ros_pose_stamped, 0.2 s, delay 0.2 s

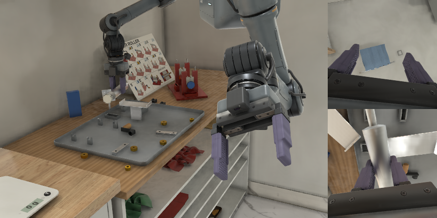R 394 -403 988, 0 0 -100, -92 39 0, 35. L 161 703 1208, 19 82 -54, -77 47 44, 94. Base. Camera 331 1212 1499, -8 -93 -35, -99 10 -4
right_pose: {position: {x: 0.3935, y: -0.4026, z: 0.9881}, orientation: {x: -0.551, y: 0.834, z: -0.001, w: 0.001}}
right_gripper: {position: 0.0350}
left_pose: {position: {x: 0.1610, y: 0.7025, z: 1.2080}, orientation: {x: -0.338, y: 0.809, z: 0.389, w: 0.282}}
left_gripper: {position: 0.0940}
base: {forward: 0.0000, left: 0.0000, turn_left: 0.000}

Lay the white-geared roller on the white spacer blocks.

right_pose: {position: {x: 0.3210, y: -0.4738, z: 1.0041}, orientation: {x: -0.594, y: 0.804, z: 0.000, w: 0.003}}
right_gripper: {position: 0.0001}
left_pose: {position: {x: 0.1611, y: 0.7025, z: 1.2080}, orientation: {x: -0.338, y: 0.809, z: 0.389, w: 0.281}}
base: {forward: 0.0001, left: 0.0000, turn_left: 0.000}
